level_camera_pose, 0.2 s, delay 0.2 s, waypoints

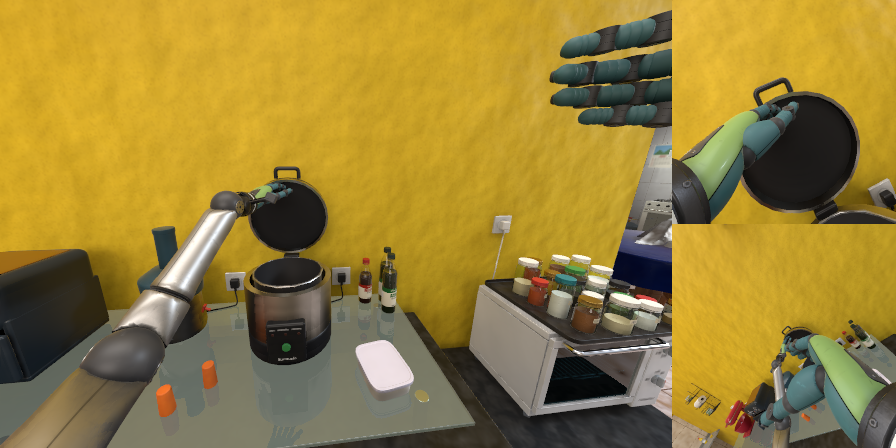R 175 -78 147, -98 1 20, 19 -8 98, 96, tips 15 -12 123, 21 106 124, 4 106 125, -13 107 122, -28 104 102. L -190 136 756, 30 64 71, 2 74 -68, 28, tips 69 -88 87, 32 -127 111, 7 -135 118, -20 -129 112, -45 -108 97. Camera 1503, 0 24 97, 100 0 0
R544481287402501520519492598096t500500500i500500500m500500500r500500500l500500500 L453534439530564571502574432028t500500500i500500500m500500500r500500500l500500500

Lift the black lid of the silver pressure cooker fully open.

L452534445529563572502574433035i500500501m499488490r500500501
